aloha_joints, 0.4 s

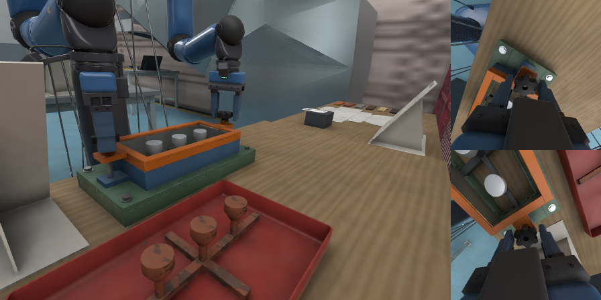R joints 7 -15 117 0 -102 -70, 340 -247 129, 0 0 -100, 89 -45 0, 54. L joints -22 -7 110 0 -104 128, 370 101 129, 0 0 -100, 96 28 0, 54. Torso joints 816. Base. Camera 754 -464 279, -52 78 -36, 82 57 5
[-0.376, -0.115, 1.919, 0.001, -1.807, 2.232, 0.58, 0.121, -0.259, 2.048, 0.002, -1.788, -1.224, 0.58, 0.816, 0.000, 0.000, 0.000]

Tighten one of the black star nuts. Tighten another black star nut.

[-0.378, -0.118, 1.925, -0.002, -1.802, 2.271, 0.15, 0.121, -0.258, 2.047, 0.002, -1.787, -1.223, 0.15, 0.816, 0.000, 0.000, 0.000]
